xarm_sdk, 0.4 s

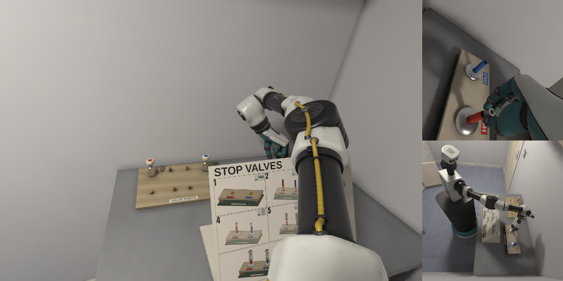R 236 -751 989, -13 5 -99, -85 -52 9, 4, tips 16 36 125, 24 55 126, 7 55 126, -10 40 65, -21 39 58. Base. Head -55 26. Camera 88 -82 1406, 48 -73 -48, -81 -58 7
arm.set_servo_cartesian([235.8, -751.3, 989.5, 174.9, 6.3, -59.4])
arm.set_gripper_position(38)
arm.move_thumb(15.6, 35.9, 124.8)
arm.move_index(23.8, 55.3, 125.8)
arm.move_middle(6.5, 55.0, 126.5)
arm.move_ring(-9.8, 40.2, 64.6)
arm.move_little(-21.2, 39.1, 58.3)
base.move(0.0, 0.0, 0.0)
head.move(-54.8, 25.9)

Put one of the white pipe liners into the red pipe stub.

arm.set_servo_cartesian([235.7, -751.5, 982.1, 175.9, 5.5, -59.3])
arm.set_gripper_position(0)
arm.move_thumb(15.3, 39.2, 123.2)
arm.move_index(23.5, 54.0, 125.4)
arm.move_middle(6.4, 52.4, 125.4)
arm.move_ring(-9.8, 40.2, 64.4)
arm.move_little(-20.8, 39.1, 58.5)
base.move(0.2, 0.1, 0.0)
